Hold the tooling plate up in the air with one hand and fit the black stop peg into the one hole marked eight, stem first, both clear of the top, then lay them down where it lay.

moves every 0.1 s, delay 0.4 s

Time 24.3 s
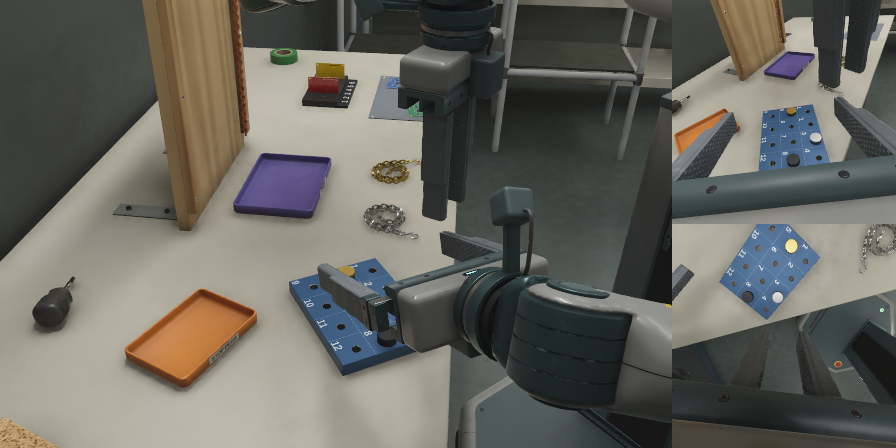C533 R532598404502600497555501583034e483550473 L516606392461535585591500541128e626580319

hold
hold
hold
hold
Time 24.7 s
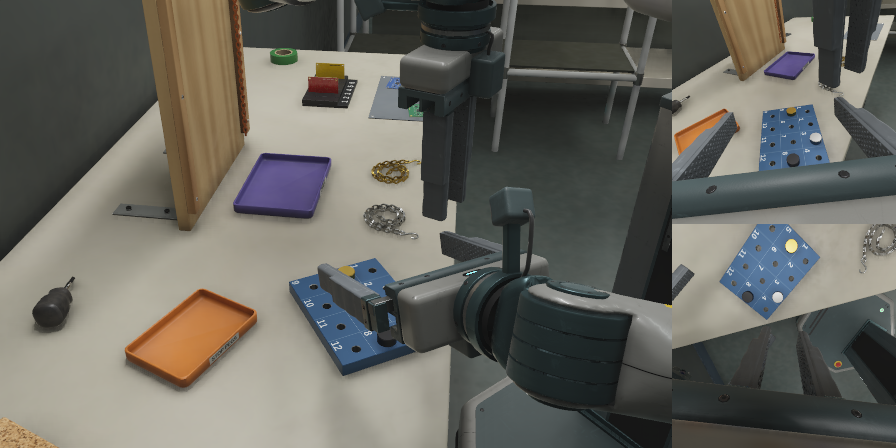C533 R532598404502600497555501583034e483550473 L516606392461535585591500541128e626580319

done
